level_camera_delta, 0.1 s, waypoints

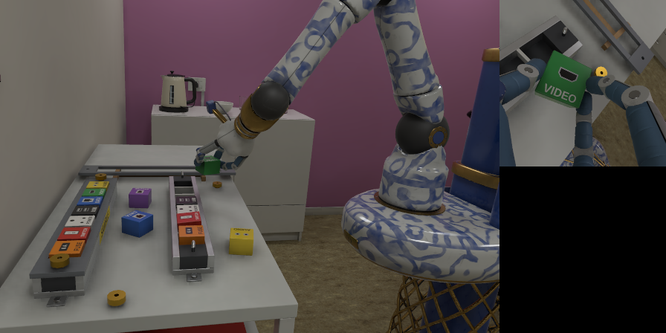R -64 250 913, -43 66 61, 83 3 56, 32, tips 0 -49 148, 10 6 147, -9 7 147. Base. Camera 1214, 2 28 96, 100 -6 0

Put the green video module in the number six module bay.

R486502496500478502485t500510499i497494498m503494498
